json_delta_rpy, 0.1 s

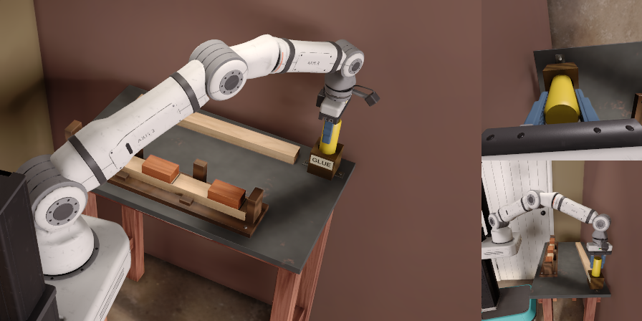R 624 -469 123, 0 0 -100, -99 17 0, 42. Camera -791 -527 1259, 73 14 -67, 25 -96 7

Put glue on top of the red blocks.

{"arm": {"position": {"x": 0.0, "y": 0.1, "z": 15.1}, "grip": 0.34}}
